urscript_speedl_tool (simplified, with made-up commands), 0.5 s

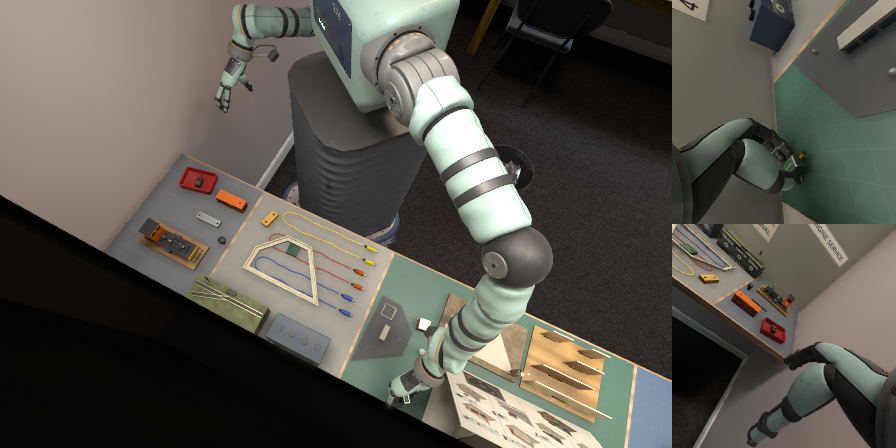R -229 808 727, 0 100 0, -65 0 -76, 81, tips 13 -10 103, 18 89 104, 3 90 105. L 212 914 -35, 22 89 -40, 94 -9 32, 23, tips 13 -22 104, 17 -57 106, 4 -58 105. Base. Camera 932, 5 92 40, 100 -6 0

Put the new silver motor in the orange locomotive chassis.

right: speedl(in_tool([0.000, 0.000, 0.000, 0.00, 0.00, 0.00]), a=5)
right: rq_move(0)
right: set_thumb([0.000, 0.000, 0.000])
right: set_index([0.000, 0.000, 0.000])
right: set_middle([0.000, 0.000, 0.000])
left: speedl(in_tool([0.000, 0.000, 0.000, 0.00, 0.00, 0.00]), a=5)
left: rq_move(255)
left: set_thumb([0.000, -0.005, 0.000])
left: set_index([0.001, 0.014, 0.000])
left: set_middle([0.000, 0.010, -0.001])
set_base([0.000, 0.000, 0.000])
